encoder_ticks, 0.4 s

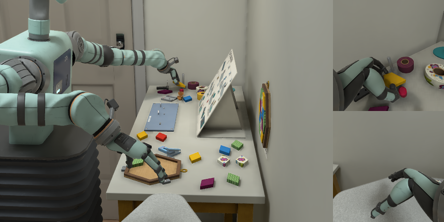R joints -43 92 45 117 89 -52 80, 421 -461 204, 22 35 -91, 85 -53 0, 81, tips 13 -10 103, 18 89 104, 3 90 105. L joints 16 70 -1 44 61 -45 85, 420 810 36, 48 0 -88, 0 -100 0, 20, tips 14 -16 91, 14 -61 92, 5 -37 57. Torso joints 247. Base. Camera 562 -1456 705, -9 94 -34, 100 8 -2
1558,3092,2562,3382,3057,1461,2963,81,13,-10,103,18,89,104,3,90,105,2232,2840,2031,2543,2738,1536,3014,20,14,-16,91,14,-61,92,5,-37,57,247,0,0,2048

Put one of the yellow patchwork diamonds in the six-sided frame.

1558,3092,2562,3382,3058,1461,2963,81,13,-10,103,18,89,104,3,90,105,2100,2887,2083,2735,2780,1502,3063,17,13,-17,90,15,-57,91,5,-36,57,247,0,0,2048
